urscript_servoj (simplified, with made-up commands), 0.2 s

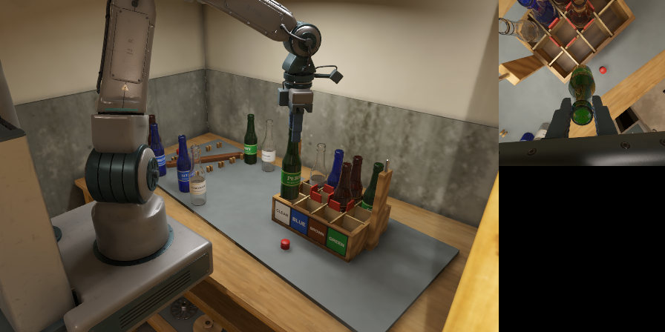R joints -38 18 -66 112 19 62 6, 454 -126 1154, 0 1 -100, -67 -74 -1, 27. Torso joints 604. Base. Camera -243 -594 1477, 67 59 -44, 66 -75 0
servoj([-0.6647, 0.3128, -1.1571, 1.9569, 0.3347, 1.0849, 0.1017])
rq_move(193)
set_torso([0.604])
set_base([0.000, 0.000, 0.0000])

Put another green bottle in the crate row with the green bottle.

servoj([-0.4318, 0.4037, -1.1006, 1.8300, 0.4002, 1.1463, -0.0315])
rq_move(215)
set_base([0.000, 0.000, -0.0003])
